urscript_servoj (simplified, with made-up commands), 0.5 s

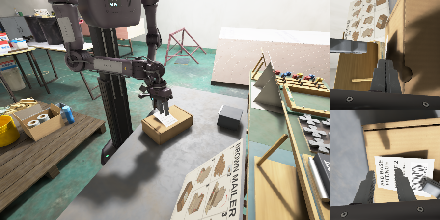R joints 9 8 -38 87 -13 -79 -35, 468 -37 137, 24 -2 -97, -97 7 -24, 31. L joints -10 14 -51 67 26 29 107, 399 6 93, 86 -48 -14, -13 7 -99, 0. Torso joints 939. Base. Camera 951 -504 605, -59 58 -56, 70 71 0
right: servoj([0.1634, 0.1469, -0.6595, 1.5209, -0.2304, -1.3728, -0.6089])
right: rq_move(184)
left: servoj([-0.1792, 0.2488, -0.8827, 1.1705, 0.4503, 0.5003, 1.8737])
left: rq_move(255)
set_torso([0.939])
set_base([0.000, 0.000, 0.0000])

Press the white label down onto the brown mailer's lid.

right: servoj([0.1600, 0.1426, -0.6522, 1.5203, -0.2338, -1.3707, -0.6105])
left: servoj([-0.1788, 0.2483, -0.8820, 1.1686, 0.4497, 0.5017, 1.8749])
set_base([0.000, 0.000, 0.0003])
